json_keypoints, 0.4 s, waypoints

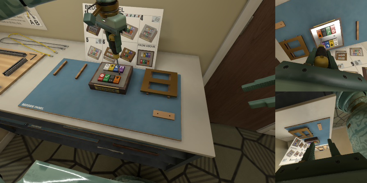R 397 -236 221, 1 71 -71, -100 -1 -1, 44. L 562 192 205, 2 -1 -100, 50 87 0, 33. Base. Head 12 52. Camera 156 15 472, 60 13 -79, 21 -98 0
{"right": {"points": [396.4, -321.2, 305.9, 428.8, -236.2, 221.5, 365.2, -236.6, 220.6]}, "left": {"points": [560.2, 193.9, 325.0, 575.5, 215.0, 204.9, 549.2, 169.6, 205.1]}, "base": [0.0, 0.0, 0.000], "head": [0.208, 0.908]}

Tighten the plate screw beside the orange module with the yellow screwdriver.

{"right": {"points": [397.2, -321.2, 305.5, 429.5, -236.2, 221.0, 366.0, -236.5, 220.2]}, "left": {"points": [561.6, 193.9, 321.5, 575.1, 208.0, 201.4, 550.6, 176.3, 201.6]}, "base": [0.0, -0.1, 0.000]}
